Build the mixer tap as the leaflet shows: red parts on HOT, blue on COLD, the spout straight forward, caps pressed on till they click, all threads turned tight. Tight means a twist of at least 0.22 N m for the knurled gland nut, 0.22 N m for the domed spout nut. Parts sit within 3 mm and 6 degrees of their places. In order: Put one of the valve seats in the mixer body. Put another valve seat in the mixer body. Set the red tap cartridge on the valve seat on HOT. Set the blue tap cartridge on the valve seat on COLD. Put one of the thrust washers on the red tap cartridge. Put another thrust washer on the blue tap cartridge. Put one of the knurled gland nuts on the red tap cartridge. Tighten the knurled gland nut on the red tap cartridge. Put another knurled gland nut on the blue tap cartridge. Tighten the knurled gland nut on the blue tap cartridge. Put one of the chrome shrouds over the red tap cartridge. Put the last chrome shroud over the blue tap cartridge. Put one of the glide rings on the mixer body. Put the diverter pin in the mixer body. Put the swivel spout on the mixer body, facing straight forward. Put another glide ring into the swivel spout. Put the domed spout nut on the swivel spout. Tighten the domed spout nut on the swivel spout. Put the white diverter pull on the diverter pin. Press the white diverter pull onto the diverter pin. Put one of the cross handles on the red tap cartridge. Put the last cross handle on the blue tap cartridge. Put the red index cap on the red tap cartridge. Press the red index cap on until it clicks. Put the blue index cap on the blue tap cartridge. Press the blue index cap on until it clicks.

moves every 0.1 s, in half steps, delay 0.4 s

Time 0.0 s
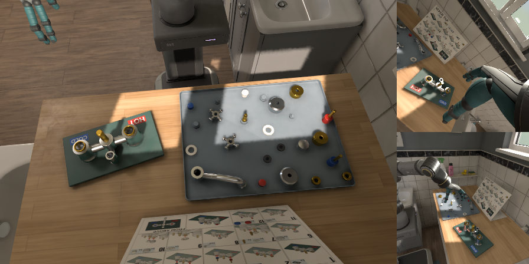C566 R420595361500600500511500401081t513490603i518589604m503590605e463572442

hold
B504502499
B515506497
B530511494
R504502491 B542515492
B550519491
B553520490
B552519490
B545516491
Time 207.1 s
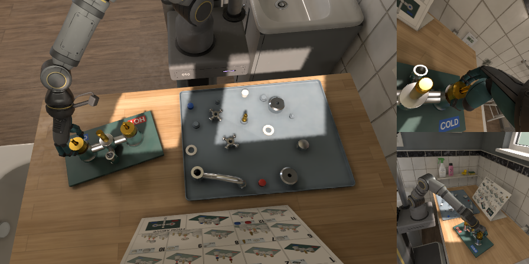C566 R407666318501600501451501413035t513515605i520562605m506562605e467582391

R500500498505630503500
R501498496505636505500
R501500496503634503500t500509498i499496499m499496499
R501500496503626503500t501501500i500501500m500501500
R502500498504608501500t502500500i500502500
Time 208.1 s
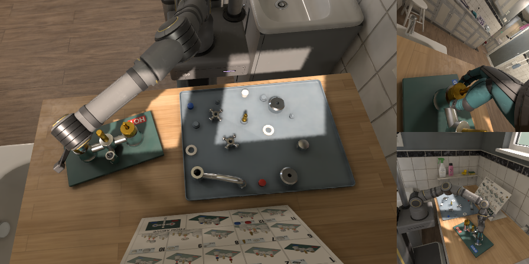C566 R406666318500600499427501568039t513512605i520563605m506564605e480616360

R503500503500372500500t500499500i500502500m500502500
R503502503502366500500t499501500
R502502502500366500500
R502502500498374502500t499501500
R500498498498384502500m499500500
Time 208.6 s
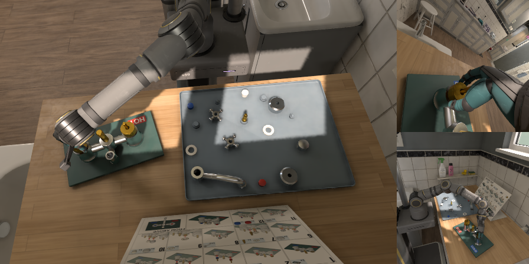C566 R407666318501600499404501530045t514509605i520567605m506567604e491602365

R500494498498390502500
R498490498498392502500
R498488498498390502500
R497490497496382499500
R497492497496374499500t499503499i500497500m500498500
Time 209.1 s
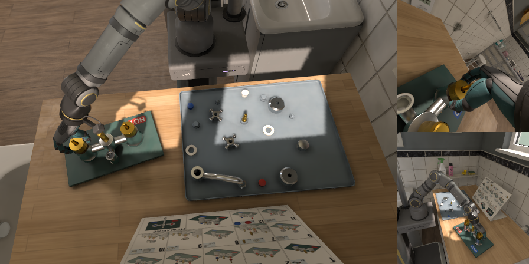C566 R407668319501600501421502439045t513510605i520568605m506568605e475583385

R497494497495368497500t499505499i500495500m500495500
R496496499495374497500t500505500
R497498503497412497500t500500501i500495500m500496500
R497500503498456498500i500496500m500496500
Rt500502500i500499500m500499500
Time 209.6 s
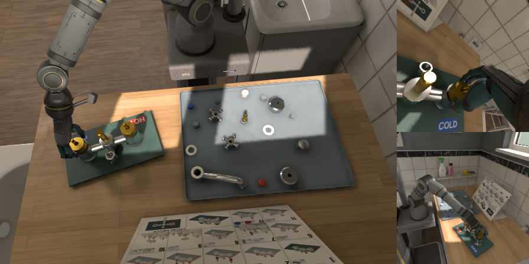C566 R407666318499600502498502400042t513512604i520566605m505567605e452590396

R500500502t500509498i499497499m500497499
Rt501516497i499494499m500494498
R500500500500506500500t501516497i499492499m500492498
R500498498500544500500t501516497i499490499m500490498
R500498498502588500500
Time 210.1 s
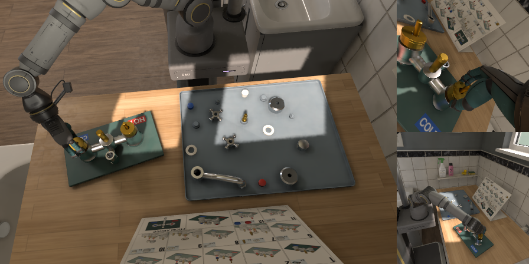C566 R407666318500600500546500411038t513513605i520563605m505563605e445599394

R500500500502620500500
R500500500502628500500m500492498
R500502502500622500500
R502502502500614502500
R502504502502608502500
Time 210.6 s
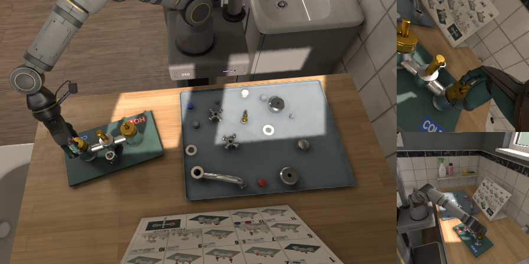C566 R407666318501600501514501401035t513514604i520562605m505562605e452590397

R502502500502606500500
R500502500502608500500
R500502500504616501500e618570393
R500500500503624503500
R500498498503630505500
